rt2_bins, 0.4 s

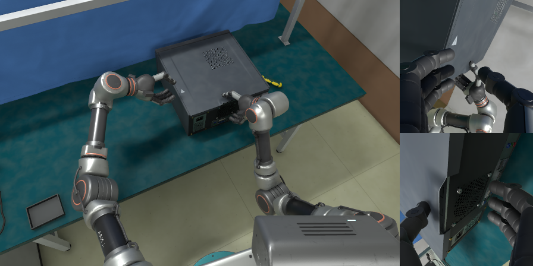R 655 -171 888, 58 28 -76, -68 -34 -65, 77, tips 0 -57 144, 23 37 147, 0 37 147, -23 37 147. L 744 56 976, 14 -86 -49, 35 -42 84, 30, tips 0 25 145, 23 -23 147, 0 -23 147, -23 -23 147. Base. Camera 103 187 1786, 46 -19 -87, -30 -95 5

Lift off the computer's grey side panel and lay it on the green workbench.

0 119 127 129 128 128 128 130 128 139 124 128 128 128 128 128 128 128 128 128 128 128 128 128 128 128 193 128 128 128 128 128 128 128 128 128 128 128 128 128 128 128
